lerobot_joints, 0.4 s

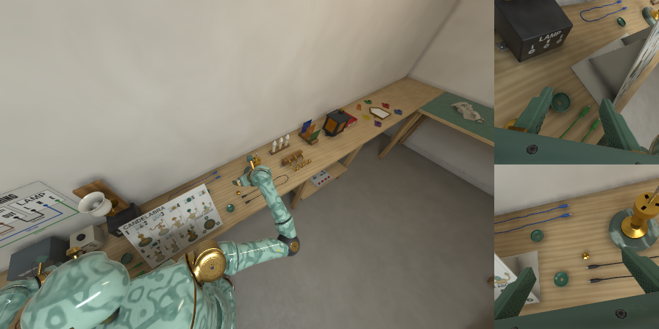R joints -41 59 83 120 119 -103 31, 336 -555 306, 64 1 -77, 1 -100 -1, 110. L joints 20 65 -16 127 112 -70 11, 419 211 189, 29 -71 -65, -75 -58 30, 60. Torso joints 318. Base. Camera -97 -286 1048, 52 -35 -78, -56 -83 -1
{"right_j1.pos": -41.0, "right_j2.pos": 58.5, "right_j3.pos": 82.7, "right_j4.pos": 120.3, "right_j5.pos": 119.0, "right_j6.pos": -103.1, "right_j7.pos": 31.2, "right_grip.pos": 100, "left_j1.pos": 20.4, "left_j2.pos": 65.0, "left_j3.pos": -15.5, "left_j4.pos": 126.9, "left_j5.pos": 112.3, "left_j6.pos": -69.5, "left_j7.pos": 11.2, "left_grip.pos": 55, "t1.pos": 318.4, "forward.pos": 0.0, "left.pos": 0.0, "turn_left.pos": 0.0}

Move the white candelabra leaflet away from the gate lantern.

{"right_j1.pos": -41.0, "right_j2.pos": 58.5, "right_j3.pos": 82.7, "right_j4.pos": 120.3, "right_j5.pos": 118.9, "right_j6.pos": -103.1, "right_j7.pos": 31.1, "right_grip.pos": 100, "left_j1.pos": 30.8, "left_j2.pos": 59.5, "left_j3.pos": -22.6, "left_j4.pos": 122.5, "left_j5.pos": 130.5, "left_j6.pos": -81.2, "left_j7.pos": 4.1, "left_grip.pos": 55, "t1.pos": 318.4, "forward.pos": 0.1, "left.pos": 0.0, "turn_left.pos": 0.0}
